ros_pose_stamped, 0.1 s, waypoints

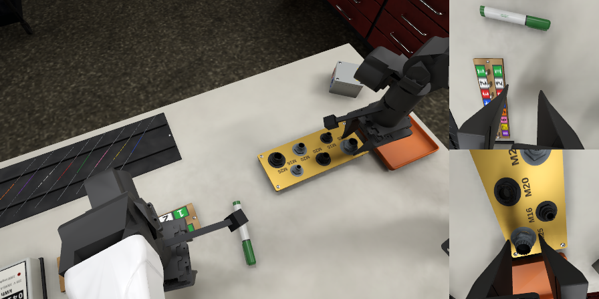R 365 -194 35, 0 0 -100, 98 -19 0, 47. L 332 246 102, 0 -1 -100, -94 34 -1, 51. Camera 241 217 612, 42 -23 -88, -52 -85 -3
right_pose: {position: {x: 0.3653, y: -0.1940, z: 0.0349}, orientation: {x: -0.771, y: -0.637, z: 0.000, w: 0.001}}
right_gripper: {position: 0.0471}
left_pose: {position: {x: 0.3321, y: 0.2464, z: 0.1025}, orientation: {x: 0.575, y: -0.818, z: 0.006, w: 0.002}}
left_gripper: {position: 0.0510}

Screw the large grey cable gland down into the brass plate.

right_pose: {position: {x: 0.3647, y: -0.1938, z: 0.0351}, orientation: {x: -0.770, y: -0.638, z: 0.000, w: 0.001}}
left_pose: {position: {x: 0.3315, y: 0.2462, z: 0.1016}, orientation: {x: 0.571, y: -0.821, z: 0.003, w: 0.003}}
